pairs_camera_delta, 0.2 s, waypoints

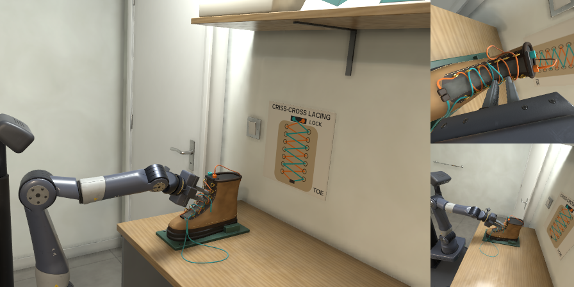R -42 181 1432, 64 33 70, 42 -91 4, 17. Base. Camera 642, 6 -98 -21

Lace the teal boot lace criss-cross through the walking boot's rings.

position x=+7 y=+5 z=-13 rotation rx=+0.7 ry=-1.5 rz=+0.0 grip=+3 | base forward=+0 left=+0 turn_left=+0.0
